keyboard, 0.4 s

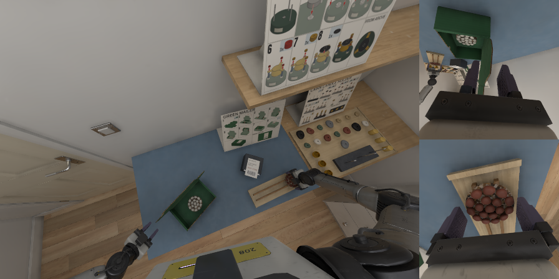R 540 929 83, 0 100 0, 38 0 -92, 94. L -277 774 -159, 34 78 52, -77 -9 63, 36. Base. Head -12 69. Camera 974, 0 93 36, 100 0 0

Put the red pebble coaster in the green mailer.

R> f10
